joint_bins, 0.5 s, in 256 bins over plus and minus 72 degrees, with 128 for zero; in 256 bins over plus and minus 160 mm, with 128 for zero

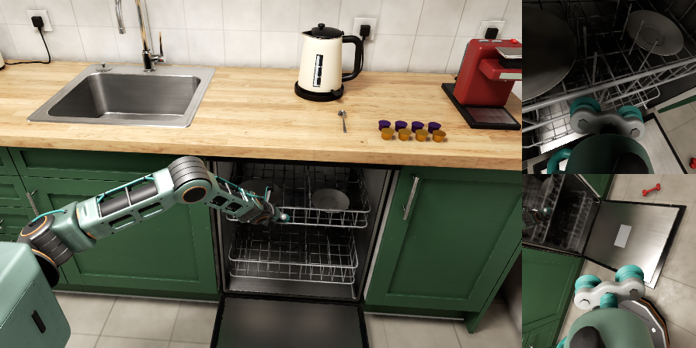R joints 130 40 89 118 57 -21 156, 474 -63 731, 32 56 -76, 55 -77 -33, 40. L joints 112 21 -24 77 11 8 -147, 614 681 415, 41 65 -64, 85 -53 0, 40. Torso joints 337. Camera 621 -361 1359, -6 80 -59, 100 8 0

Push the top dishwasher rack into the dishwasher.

128 128 128 128 128 128 128 255 131 126 127 134 127 131 127 255 128
